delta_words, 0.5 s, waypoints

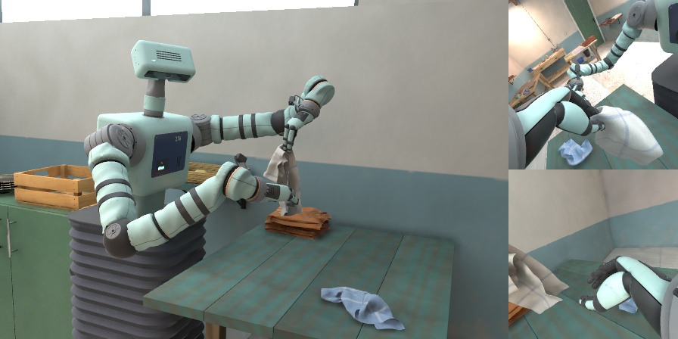R 80 278 1213, 16 48 86, 98 0 -18, 24, tips 13 21 105, 18 58 106, 3 57 105. L 101 160 1373, -22 97 11, 44 0 90, 0, tips 12 -30 105, 18 -41 105, 3 -39 105. Base. Camera 1324, 0 16 99, 100 -3 0

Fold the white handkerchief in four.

R right 54 down 3 away 36 ccw 11 open 1t500500500i500500500m500500501 L right 1t501487496i499509496m501504498 B500500500
